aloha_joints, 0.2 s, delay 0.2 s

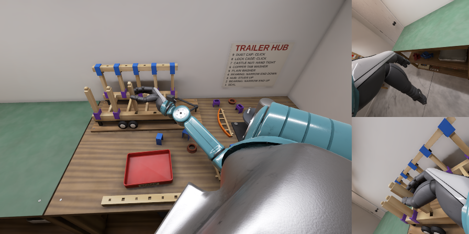R joints 2 20 20 99 83 -18 32, 546 -401 187, 79 61 9, 61 -79 0, 20, tips 15 27 124, 21 61 125, 4 62 125. L joints 51 74 -32 117 65 -78 35, 472 378 241, 0 0 -100, -100 0 0, 96, tips 15 12 123, 21 -106 124, 4 -106 125. Torso joints 362. Base. Head -54 44. Camera 98 -67 562, 42 -59 -69, -81 -58 0
[0.891, 1.300, -0.565, 2.042, 1.141, -1.355, 0.618, 1.00, 0.015, 0.012, 0.123, 0.021, -0.106, 0.124, 0.004, -0.106, 0.125, 0.041, 0.343, 0.345, 1.731, 1.447, -0.311, 0.566, 0.20, 0.015, 0.027, 0.124, 0.021, 0.061, 0.125, 0.004, 0.062, 0.125, 0.362, 0.000, 0.000, 0.000, -0.949, 0.760]

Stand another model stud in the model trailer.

[0.891, 1.300, -0.565, 2.042, 1.141, -1.355, 0.618, 1.00, 0.015, 0.012, 0.123, 0.021, -0.106, 0.124, 0.004, -0.106, 0.125, 0.043, 0.302, 0.346, 1.739, 1.382, -0.288, 0.632, 0.05, 0.017, 0.048, 0.118, 0.020, 0.045, 0.119, 0.004, 0.056, 0.122, 0.362, 0.000, 0.000, 0.000, -0.949, 0.760]
